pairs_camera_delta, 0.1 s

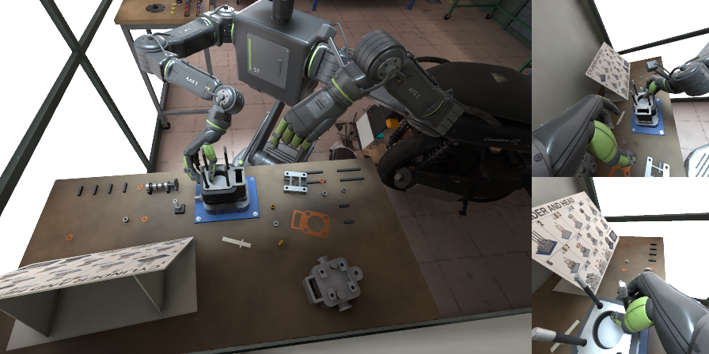R -171 4 686, 14 95 28, -99 15 2, 17, tips 15 31 124, 18 62 125, 4 64 125, -13 65 121, -28 60 109. L 57 -92 554, -19 36 92, 81 -47 35, 50, tips 14 -2 124, 15 -91 125, 6 -43 74, -10 -40 66, -21 -39 59. Base. Camera 1498, 3 -55 -83

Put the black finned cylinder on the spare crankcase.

R: position x=+1 y=+0 z=+4 rotation rx=+0.2 ry=+0.5 rz=-0.5 grip=-15 thumb thumb_x=+7 thumb_y=+46 thumb_z=-27 index index_x=+2 index_y=-26 index_z=-11 middle middle_x=+0 middle_y=-13 middle_z=-6 ring ring_x=+1 ring_y=-6 ring_z=-1 little little_x=+1 little_y=-1 little_z=+0 | L: position x=+0 y=+0 z=+0 rotation rx=-0.1 ry=+0.0 rz=+0.0 grip=+1 thumb thumb_x=+0 thumb_y=+0 thumb_z=+0 index index_x=+0 index_y=+0 index_z=+0 middle middle_x=+0 middle_y=+0 middle_z=+0 ring ring_x=+0 ring_y=+0 ring_z=+0 little little_x=+0 little_y=+0 little_z=+0 | base forward=+0 left=+0 turn_left=+0.0
